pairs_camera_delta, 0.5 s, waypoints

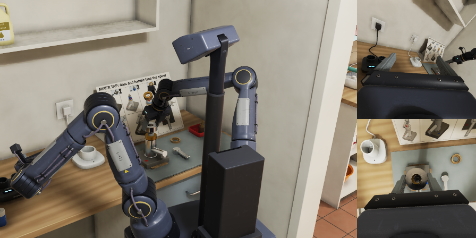R -120 29 1914, -31 64 70, 79 -23 57, 56. L -466 108 1503, -11 -36 93, 92 -38 -4, 110. Base. Camera 1843, 4 -90 -42

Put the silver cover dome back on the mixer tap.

R: position x=+0 y=+20 z=+9 rotation rx=-0.1 ry=+0.0 rz=+0.1 grip=-10 | L: position x=+0 y=+0 z=+0 rotation rx=+0.0 ry=+0.0 rz=+0.1 | base forward=+0 left=+0 turn_left=+0.0
